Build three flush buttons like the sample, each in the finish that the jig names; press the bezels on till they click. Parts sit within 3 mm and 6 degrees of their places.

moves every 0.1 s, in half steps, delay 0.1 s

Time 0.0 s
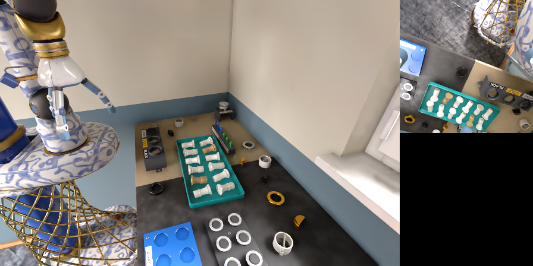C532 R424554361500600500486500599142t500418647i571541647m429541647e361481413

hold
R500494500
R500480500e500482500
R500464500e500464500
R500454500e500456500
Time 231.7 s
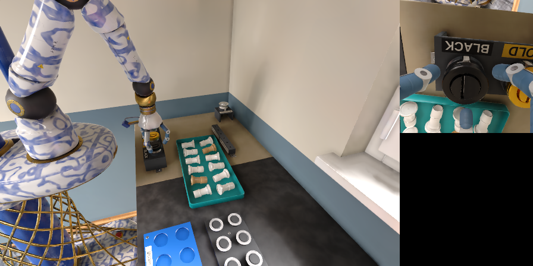C532 R452615421500600501516499599074t500455646i539522647m461522646e432484381

R499412497497500501500t500487500i512507500m488507500
R499400497496500500500
R500402500e421460488
R499418502e434470494
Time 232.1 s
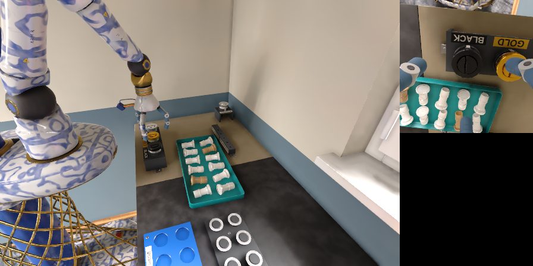C532 R452596421501600500516500599103t500440647i552530647m448530647e417476376

R500436500499500502500e446478500
R500460500e469488505
R500482500e486496502
Re498500499
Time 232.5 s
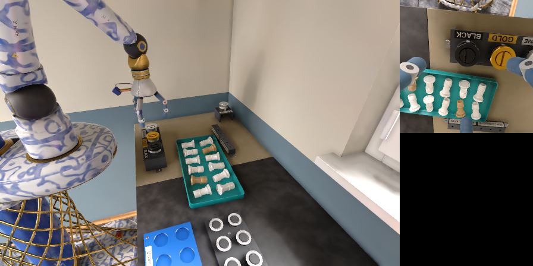C532 R451584421500600500516500599105t500439647i552530647m448530647e405470376

R502498501
hold
R500500500
hold
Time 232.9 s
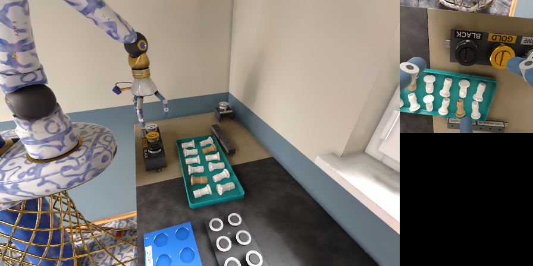C532 R452583421500600500516500599105t500439647i552530647m448530647e405470376

hold
hold
hold
hold
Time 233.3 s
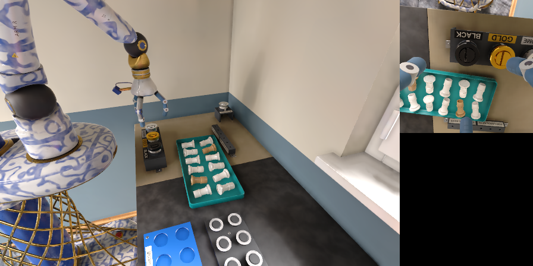C532 R452583421500600500516500599105t500439647i552530647m448530647e405470376

hold
hold
hold
hold
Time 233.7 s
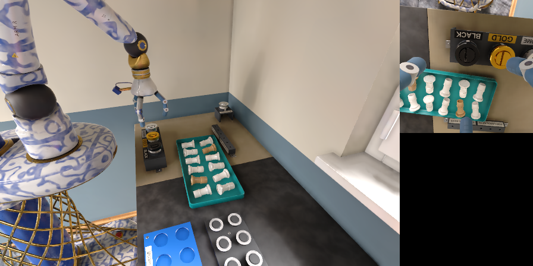C532 R452583421500600500516500599105t500439647i552530647m448530647e405470376

done
